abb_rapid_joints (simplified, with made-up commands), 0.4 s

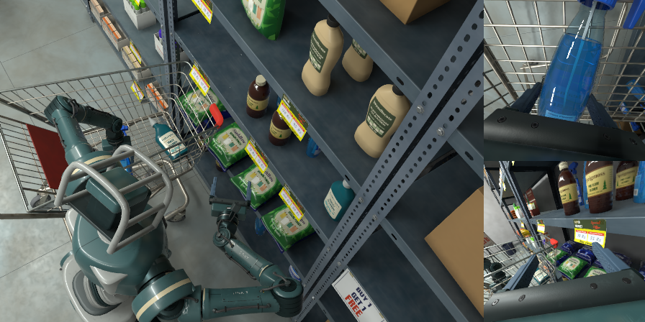R joints 94 33 -125 127 -36 -51 -58, 434 38 942, 64 76 -9, 77 -64 -1, 103. L joints 17 78 -73 77 114 -45 -134, 215 498 575, -13 -30 -95, 93 -36 -1, 84. Torso joints 324. Base. Camera -58 -551 2522, 32 36 -88, 82 -56 7
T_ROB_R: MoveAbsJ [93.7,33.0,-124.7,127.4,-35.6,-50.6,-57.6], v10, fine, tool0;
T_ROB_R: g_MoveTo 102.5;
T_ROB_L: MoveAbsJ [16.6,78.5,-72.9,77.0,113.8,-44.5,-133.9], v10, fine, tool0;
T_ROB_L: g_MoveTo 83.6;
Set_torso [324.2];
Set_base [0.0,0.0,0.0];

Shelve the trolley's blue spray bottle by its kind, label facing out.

T_ROB_R: MoveAbsJ [95.7,33.2,-119.2,130.4,-27.2,-47.1,-51.6], v100, fine, tool0;
T_ROB_R: g_MoveTo 76.8;
T_ROB_L: MoveAbsJ [16.9,91.5,-70.8,91.9,115.1,-42.5,-129.4], v200, fine, tool0;
T_ROB_L: g_MoveTo 70.6;
Set_base [0.0,-0.2,0.0];
